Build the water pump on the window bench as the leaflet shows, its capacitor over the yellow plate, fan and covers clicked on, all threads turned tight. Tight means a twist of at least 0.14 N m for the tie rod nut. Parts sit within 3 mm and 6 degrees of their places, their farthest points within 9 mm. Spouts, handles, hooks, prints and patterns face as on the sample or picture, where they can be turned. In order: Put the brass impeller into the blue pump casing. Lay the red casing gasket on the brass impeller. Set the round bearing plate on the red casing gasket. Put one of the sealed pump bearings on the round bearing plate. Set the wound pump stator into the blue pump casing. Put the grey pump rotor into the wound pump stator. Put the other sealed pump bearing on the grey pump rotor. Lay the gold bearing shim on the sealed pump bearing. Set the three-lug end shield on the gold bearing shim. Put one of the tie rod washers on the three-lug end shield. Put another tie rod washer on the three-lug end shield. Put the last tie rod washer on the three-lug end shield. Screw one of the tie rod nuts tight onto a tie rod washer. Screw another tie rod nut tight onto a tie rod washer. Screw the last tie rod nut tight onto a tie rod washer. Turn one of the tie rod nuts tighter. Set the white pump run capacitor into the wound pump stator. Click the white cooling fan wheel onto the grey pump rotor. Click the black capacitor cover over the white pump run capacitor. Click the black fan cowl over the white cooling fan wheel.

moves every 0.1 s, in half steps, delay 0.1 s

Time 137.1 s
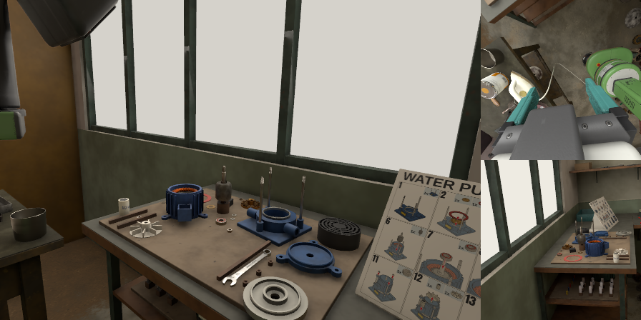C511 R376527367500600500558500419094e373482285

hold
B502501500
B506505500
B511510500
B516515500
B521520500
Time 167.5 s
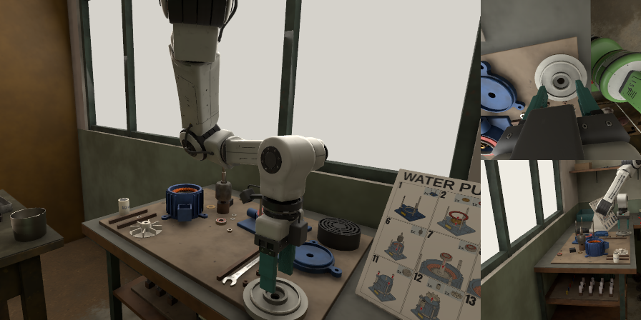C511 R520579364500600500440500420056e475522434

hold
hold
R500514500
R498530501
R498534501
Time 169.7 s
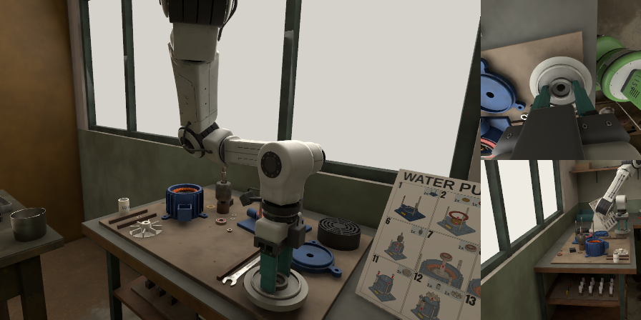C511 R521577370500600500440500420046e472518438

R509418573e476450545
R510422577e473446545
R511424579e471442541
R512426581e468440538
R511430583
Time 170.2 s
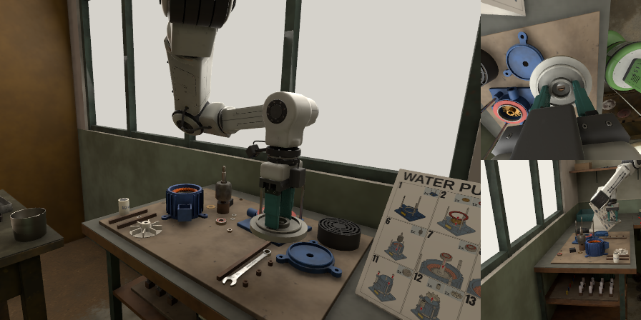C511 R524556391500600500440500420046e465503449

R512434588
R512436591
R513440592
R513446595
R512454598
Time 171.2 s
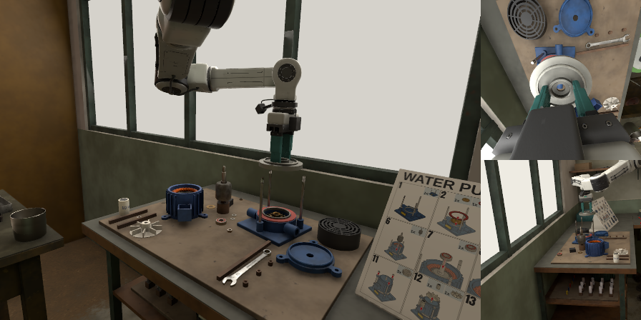C511 R531539441500600499440499420046e449480456

R504600532
R502608513
R501602502
R500588497
R499564498
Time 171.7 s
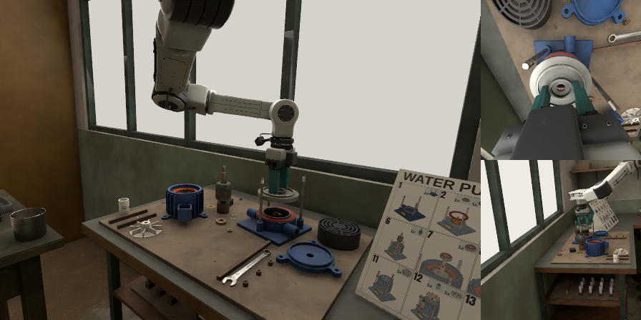C511 R531566446500600500440500420046e450492451

R499538498
R499516498
hold
hold
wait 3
R500510500
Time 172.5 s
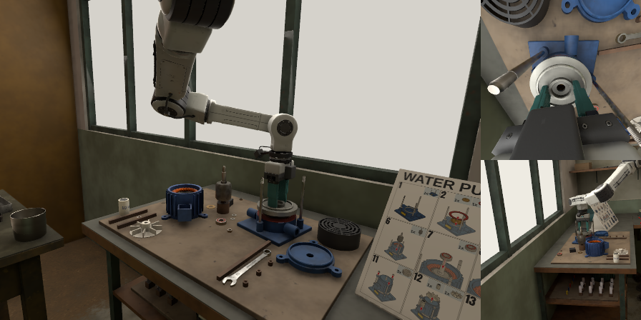C511 R531572446500600500440500420046e450495450

R499522498
R499522498
R499512498
R500504500
hold
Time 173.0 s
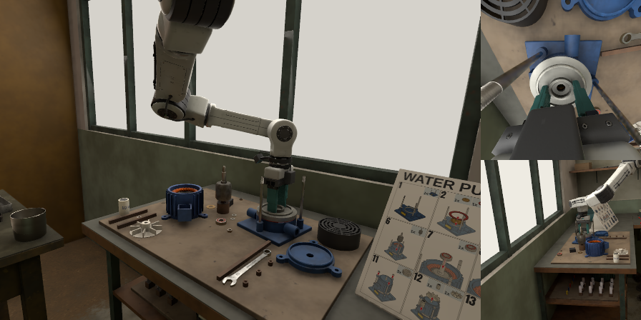C511 R531576446500600500440500420046e451497449

hold
R500502500500502500510
R500502500500502500509
R500502500500500500500
hold
hold
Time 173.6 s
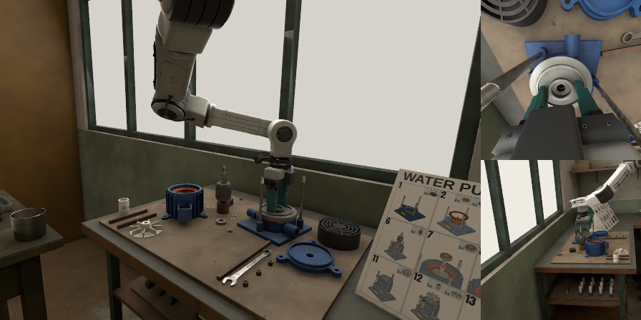C511 R531576446500600500439500421055e451497449

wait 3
R500488500
R499478498
R499484498
R500494500
hold
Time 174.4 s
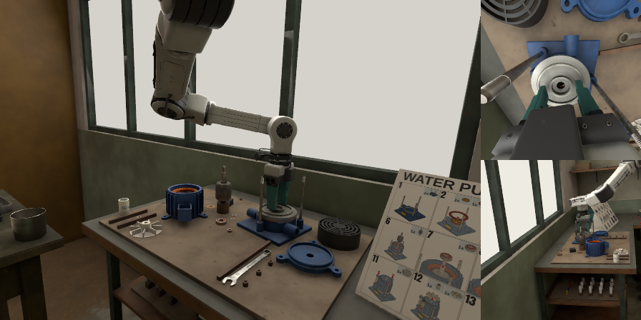C511 R531573446500600500439500421055e450496450

hold
R497478500500500500492
R494454499e492472513
R484428502
R471412504
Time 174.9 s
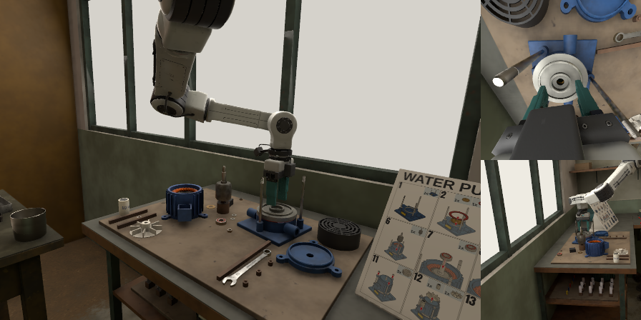C511 R530567446500600500439500421055e448491452

R442420505
R419442508
R403480509
R398514510
R403544509
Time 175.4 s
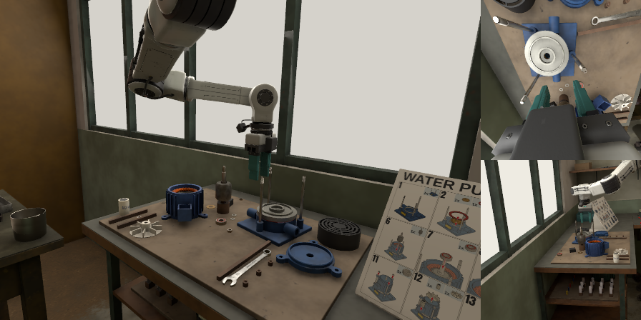C511 R511553448500600500439500421047e426481443

R413564509
R428580506
R441588504
R459584505
R475574503
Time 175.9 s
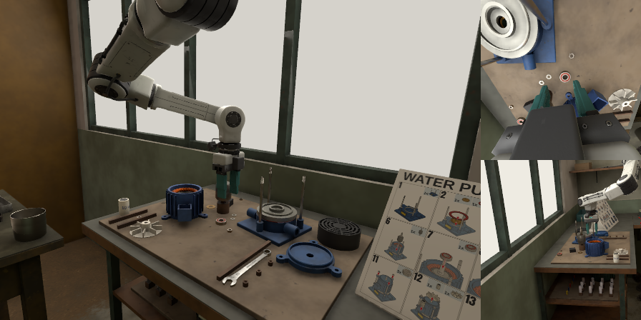C511 R491572450500600500439500420047e415486430

R490550500
R497526500
R500510500
hold
hold
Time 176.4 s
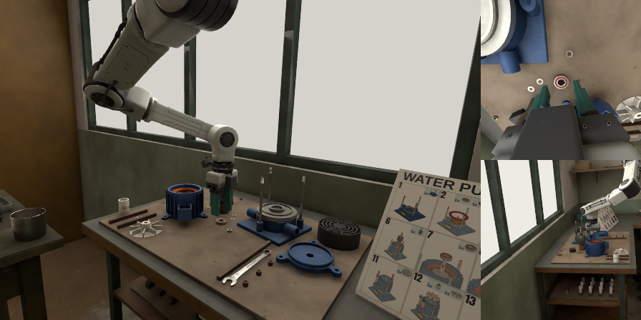C511 R489582450500600500439500421047e416490429

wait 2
R500512500
R499526498
R499532498
R500528497
R502518499
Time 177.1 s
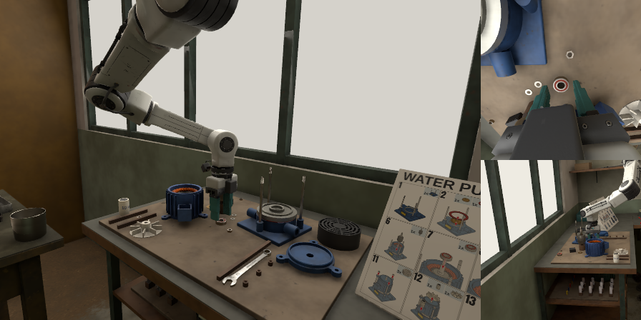C511 R488587450500600500439500420047e417493428

R500508500
R500504500
hold
hold
hold
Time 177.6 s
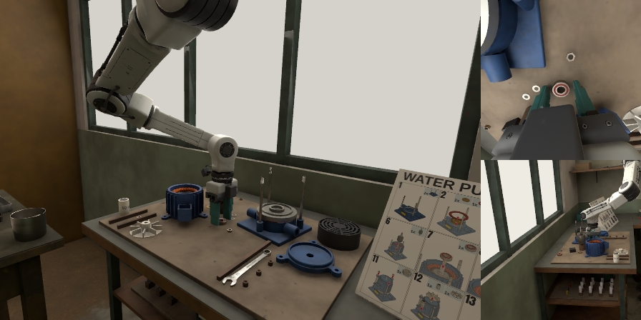C511 R488589450500600500439500421047e418493428

R500498500500500500460
R500498500500500500460
R500500500500500500460
R500500500
R500500500500500500460
R500498500500500500466
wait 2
R500488500
